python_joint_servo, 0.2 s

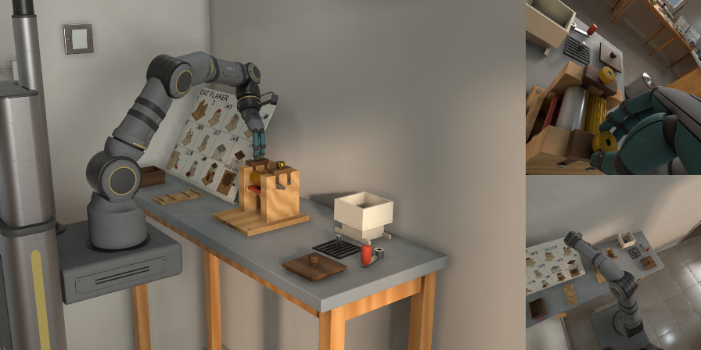R joints 1 30 25 76 -37 105 139, 471 29 165, 0 0 -100, -43 -90 0, 20, tips 12 23 105, 21 55 106, 4 56 105. Torso joints 459. Base. Camera -492 -1412 610, 54 79 -28, 83 -56 -1
arm.servo_j([0.023, 0.526, 0.444, 1.322, -0.644, 1.836, 2.426])
arm.gripper.move(0.020)
arm.move_thumb(0.012, 0.023, 0.105)
arm.move_index(0.021, 0.055, 0.106)
arm.move_middle(0.004, 0.056, 0.105)
torso.move(0.459)
base.move(0.000, 0.000, 0.000)

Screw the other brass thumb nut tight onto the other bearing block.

arm.servo_j([0.029, 0.505, 0.451, 1.356, -0.659, 1.806, 2.390])
arm.gripper.move(0.023)
arm.move_thumb(0.013, 0.021, 0.105)
arm.move_index(0.021, 0.057, 0.106)
arm.move_middle(0.004, 0.058, 0.105)
